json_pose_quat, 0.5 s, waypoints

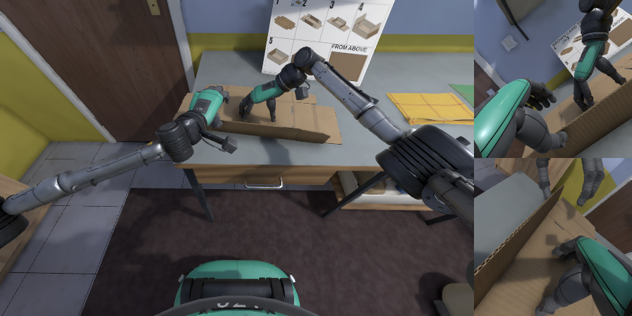R 625 -74 796, 1 3 -100, 10 99 3, 92, tips 11 -7 124, 21 98 127, 3 101 125, -13 103 121, -27 99 105. L 572 45 869, 59 -18 -78, -75 24 -62, 53, tips 15 -14 124, 21 -82 125, 4 -82 125, -13 -83 122, -28 -84 109. Base. Head 0 44. Camera 165 1 1218, 57 0 -82, 0 -100 0
{"right": {"position": [0.625, -0.074, 0.796], "rotation": [0.002, 0.051, 0.999, 0.016], "gripper": 0.092, "thumb": [0.011, -0.007, 0.124], "index": [0.021, 0.098, 0.127], "middle": [0.003, 0.101, 0.125], "ring": [-0.013, 0.103, 0.121], "little": [-0.027, 0.099, 0.105]}, "left": {"position": [0.572, 0.045, 0.869], "rotation": [0.196, -0.559, 0.761, -0.264], "gripper": 0.053, "thumb": [0.015, -0.014, 0.124], "index": [0.021, -0.082, 0.125], "middle": [0.004, -0.082, 0.125], "ring": [-0.013, -0.083, 0.122], "little": [-0.028, -0.084, 0.109]}, "base": [0.000, 0.000, 0.000], "head": [0.001, 0.767]}

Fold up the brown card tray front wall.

{"right": {"position": [0.624, -0.075, 0.790], "rotation": [-0.002, 0.052, 0.998, 0.018], "gripper": 0.089, "thumb": [0.015, -0.004, 0.125], "index": [0.021, 0.102, 0.125], "middle": [0.004, 0.100, 0.125], "ring": [-0.013, 0.102, 0.121], "little": [-0.028, 0.101, 0.103]}, "left": {"position": [0.592, 0.044, 0.864], "rotation": [0.196, -0.559, 0.761, -0.265], "gripper": 0.047, "thumb": [0.017, -0.019, 0.124], "middle": [0.004, -0.083, 0.125]}}
